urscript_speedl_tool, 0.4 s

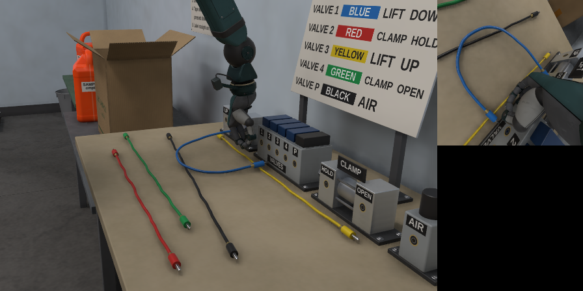R 80 364 1068, 37 79 -49, -29 59 75, 0, tips 17 38 107, 19 52 108, 7 43 74. Base. Camera 406, 0 32 95, 100 -1 0

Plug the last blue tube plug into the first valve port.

speedl(in_tool([-0.010, 0.001, 0.002, 0.00, 0.00, 0.00]), a=5)
rq_move(254)
set_thumb([0.000, 0.006, -0.004])
set_index([0.000, -0.006, -0.004])
set_middle([0.000, 0.000, -0.007])
set_base([0.000, 0.000, 0.000])
